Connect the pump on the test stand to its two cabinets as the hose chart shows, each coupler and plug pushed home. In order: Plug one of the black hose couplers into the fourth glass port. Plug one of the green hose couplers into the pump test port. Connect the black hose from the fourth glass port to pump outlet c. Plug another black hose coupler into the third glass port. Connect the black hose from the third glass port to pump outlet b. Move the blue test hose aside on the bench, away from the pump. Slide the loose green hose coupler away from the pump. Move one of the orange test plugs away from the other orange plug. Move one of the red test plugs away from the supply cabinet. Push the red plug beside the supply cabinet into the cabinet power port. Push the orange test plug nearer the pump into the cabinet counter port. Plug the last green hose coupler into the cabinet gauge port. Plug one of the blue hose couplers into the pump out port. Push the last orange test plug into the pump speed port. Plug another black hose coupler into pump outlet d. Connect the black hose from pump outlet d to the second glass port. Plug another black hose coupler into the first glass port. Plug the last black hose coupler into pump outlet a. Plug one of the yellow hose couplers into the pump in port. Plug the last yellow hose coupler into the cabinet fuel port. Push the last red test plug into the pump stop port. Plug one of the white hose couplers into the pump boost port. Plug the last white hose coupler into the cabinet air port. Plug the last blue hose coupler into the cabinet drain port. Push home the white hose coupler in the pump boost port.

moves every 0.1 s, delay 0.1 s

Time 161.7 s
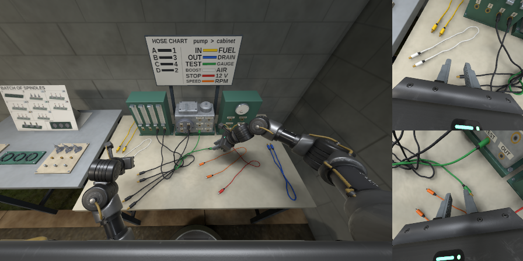C548 R527661362447582521536500593028e610597307 L416647335483577562598508517031e448647242 E500548

R485505485500480500500
R485505485499480500500
R485505484499480500500
R485505484500480500500
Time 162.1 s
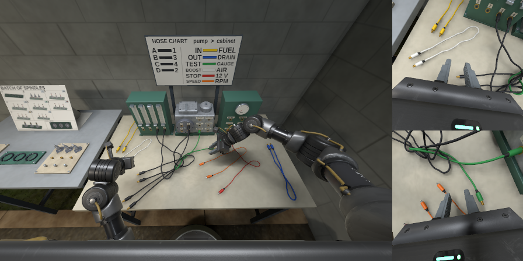C548 R521664356443582505509500600031e605596311 L416647335483577562598508517031e448647242 E500548

R486505484500480500500
R486505484500480500500
R486504485500481500500
R487505486500482500500
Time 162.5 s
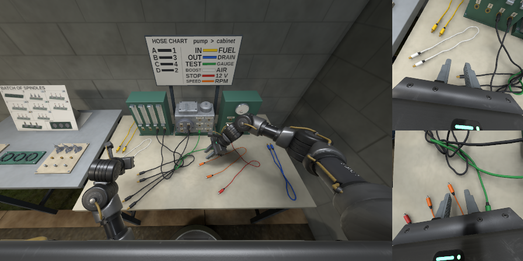C548 R515666350444582489481500598031e598594315 L416647335483577562598508517031e448647242 E500548

R489504488500485500500
R493503491500489500500
R496502494500493500500
R498500497500496500500
